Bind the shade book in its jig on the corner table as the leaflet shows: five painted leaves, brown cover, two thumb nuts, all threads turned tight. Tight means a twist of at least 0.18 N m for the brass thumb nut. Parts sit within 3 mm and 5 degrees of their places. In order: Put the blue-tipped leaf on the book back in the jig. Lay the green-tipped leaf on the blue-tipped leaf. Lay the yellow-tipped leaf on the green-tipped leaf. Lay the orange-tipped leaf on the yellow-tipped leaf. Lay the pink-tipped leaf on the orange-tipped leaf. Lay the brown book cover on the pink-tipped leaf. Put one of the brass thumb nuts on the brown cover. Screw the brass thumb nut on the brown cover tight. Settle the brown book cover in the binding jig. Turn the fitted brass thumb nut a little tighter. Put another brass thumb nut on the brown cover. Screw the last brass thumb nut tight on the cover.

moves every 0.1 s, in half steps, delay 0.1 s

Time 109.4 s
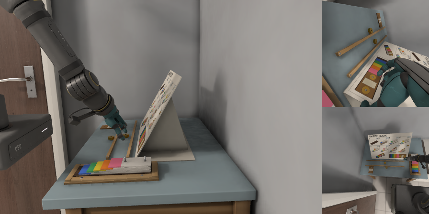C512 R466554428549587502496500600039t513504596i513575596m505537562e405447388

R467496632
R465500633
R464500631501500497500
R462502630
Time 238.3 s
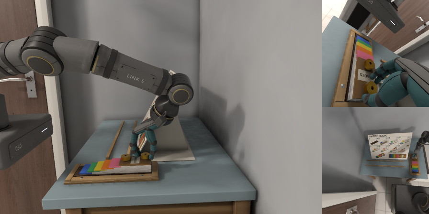C512 R484563405500600500414500551032t513517604i520561605m505562605e435492383

hold
Rt500505500i500496500m500495500
hold
Rt500505500i500496500
Rt500499500i500496500m500495500
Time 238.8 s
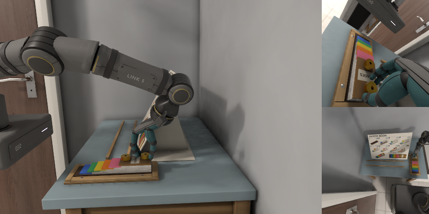C512 R484563405500600500414500551025t513520605i520558605m505558605e435492383

Ri500496500m500495500
Ri500496500m500495500
Ri500496500m501500500
Ri500496500m500501500
Ri500495500
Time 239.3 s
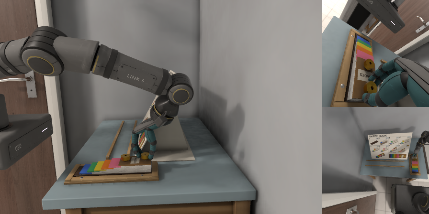C512 R484563405500600500414500551022t513519605i520552605m505555606e435492383

Rt500504499i500499499m500497499
Rt501509499i499498499m500495499
hold
R500498500500524500500i499497499m500496499
R500498500498570501500t500508498i499496499m500495498
R502498499498612501500t500510497i499495498
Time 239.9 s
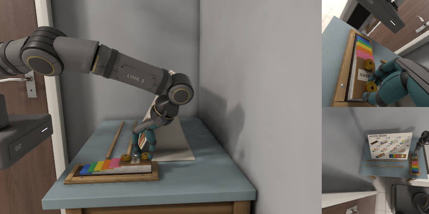C512 R484563405500600500417500556020t513521605i520552605m505553606e434490381

R502500499500638500500m499494497
R502498499502646499500t501511497i499494498m499493497
R502498499502648499500t501512497i499493498m499492497
R502498499502648499500t502513497m500492497
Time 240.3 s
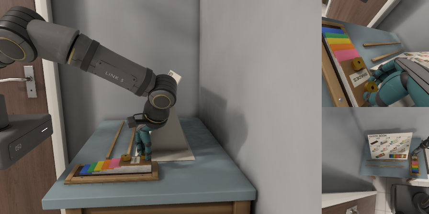C512 R484563405500600499479501598019t512522604i520552605m505553605e423478368

R501498497502648499500
R501498497502648499500
R501498497502648499500
R499500498500646500500
